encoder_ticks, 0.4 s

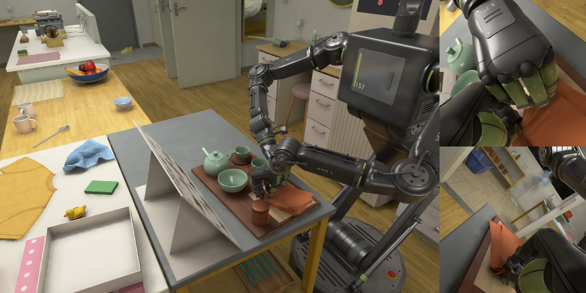R joints 56 46 -87 103 101 -30 -65, 405 -43 792, 19 28 -94, -11 96 27, 0, tips 14 38 125, 22 52 126, 4 51 127, -13 49 122, -28 49 109. L joints 55 17 -69 82 68 -67 -30, 472 -17 791, 2 15 -99, -10 98 15, 0, tips 16 -42 123, 22 -53 127, 5 -52 123, -12 -47 122, -28 -49 109. Torso joints 407. Base. Camera 934 597 1444, -36 -77 -52, -89 45 -3
2689,2567,1060,3219,3202,1708,1305,0,14,38,125,22,52,126,4,51,127,-13,49,122,-28,49,109,2675,2246,1264,2979,2819,1287,1709,0,16,-42,123,22,-53,127,5,-52,123,-12,-47,122,-28,-49,109,407,0,0,2048

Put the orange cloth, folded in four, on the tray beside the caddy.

2687,2566,1058,3218,3201,1709,1306,0,21,84,97,19,26,112,6,34,118,-12,47,122,-28,49,109,2673,2238,1262,2962,2816,1292,1701,0,22,-81,98,18,-24,112,5,-44,119,-12,-48,122,-28,-49,109,407,0,0,2048
